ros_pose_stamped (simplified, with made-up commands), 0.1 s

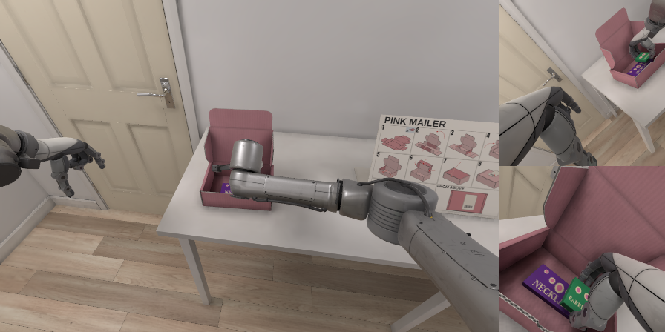R 691 87 59, 0 -8 -100, 100 7 0, 53, tips 13 15 134, 25 84 135, 7 84 135, -11 84 132. L 504 481 215, 3 0 -100, -99 14 -3, 58, tips 10 0 134, 16 -102 135, 7 -47 80, -11 -44 71. Base. Camera 138 15 643, 73 10 -67, 13 -99 0
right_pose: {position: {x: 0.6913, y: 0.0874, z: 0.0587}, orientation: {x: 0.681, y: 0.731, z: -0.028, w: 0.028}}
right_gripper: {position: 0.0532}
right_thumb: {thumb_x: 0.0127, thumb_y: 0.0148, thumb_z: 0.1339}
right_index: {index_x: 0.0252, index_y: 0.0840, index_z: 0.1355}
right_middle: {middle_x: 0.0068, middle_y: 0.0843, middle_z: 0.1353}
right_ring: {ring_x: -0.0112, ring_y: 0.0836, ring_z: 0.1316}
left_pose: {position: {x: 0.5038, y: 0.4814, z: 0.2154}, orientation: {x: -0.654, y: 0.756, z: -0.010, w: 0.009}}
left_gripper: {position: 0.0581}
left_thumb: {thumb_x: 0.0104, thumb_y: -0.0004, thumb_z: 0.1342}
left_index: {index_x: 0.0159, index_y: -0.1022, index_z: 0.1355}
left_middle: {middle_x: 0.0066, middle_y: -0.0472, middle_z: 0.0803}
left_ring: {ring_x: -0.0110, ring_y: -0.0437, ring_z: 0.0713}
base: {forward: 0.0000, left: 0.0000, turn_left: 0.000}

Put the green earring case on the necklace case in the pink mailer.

right_pose: {position: {x: 0.6938, y: 0.0871, z: 0.0374}, orientation: {x: 0.681, y: 0.731, z: -0.025, w: 0.029}}
right_gripper: {position: 0.0386}
right_thumb: {thumb_x: 0.0072, thumb_y: 0.0278, thumb_z: 0.1319}
right_index: {index_x: 0.0244, index_y: 0.0770, index_z: 0.1350}
right_middle: {middle_x: 0.0065, middle_y: 0.0813, middle_z: 0.1352}
right_ring: {ring_x: -0.0113, ring_y: 0.0808, ring_z: 0.1315}
left_pose: {position: {x: 0.5039, y: 0.4814, z: 0.2158}, orientation: {x: -0.654, y: 0.756, z: -0.010, w: 0.010}}
left_thumb: {thumb_x: 0.0102, thumb_y: -0.0005, thumb_z: 0.1342}
left_index: {index_x: 0.0160, index_y: -0.1022, index_z: 0.1355}
left_middle: {middle_x: 0.0066, middle_y: -0.0472, middle_z: 0.0798}
left_ring: {ring_x: -0.0110, ring_y: -0.0437, ring_z: 0.0714}
base: {forward: 0.0001, left: 0.0001, turn_left: 0.000}
